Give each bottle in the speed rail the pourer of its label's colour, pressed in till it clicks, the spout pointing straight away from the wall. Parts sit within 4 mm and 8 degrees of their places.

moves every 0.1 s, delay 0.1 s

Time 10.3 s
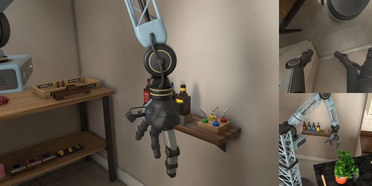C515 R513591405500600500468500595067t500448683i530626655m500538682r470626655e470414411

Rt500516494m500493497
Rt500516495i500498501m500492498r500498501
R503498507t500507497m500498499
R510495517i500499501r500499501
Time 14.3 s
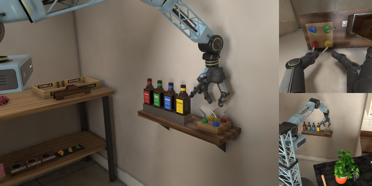C515 R587593531513599508445500584040t500467676i530625657m500530678r470625657e491461481

R498537504
R499531503
R500522502
R500515501
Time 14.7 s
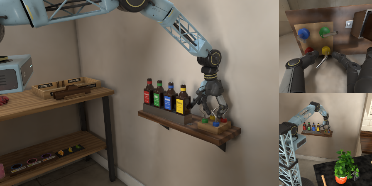C515 R587607533513599508445500584040t500467676i530625657m500530678r470625657e493472483

R499509500
R499510500
hold
hold
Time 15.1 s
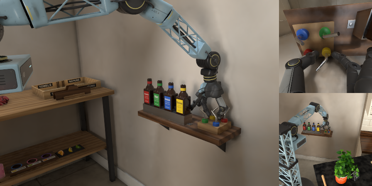C515 R587608533514599507446502584039t500469675i530625657m500531678r470625657e492474485

R499504500t500500501
R498499500t500503501
R498499500t500507501
Rm500499500
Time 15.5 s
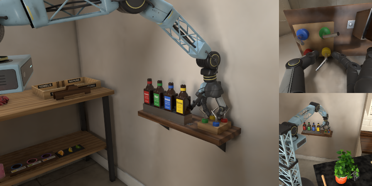C515 R587608533514599507445501584038t500469676i530625657m500531678r470625657e492473485

Rt500515495i500496503m500474491r500496503
R500500500t500530486i500493506m500450476r500493506
Rt500540477i500493506m500440460r500493506
R500498500i500492506m500446464r500492506
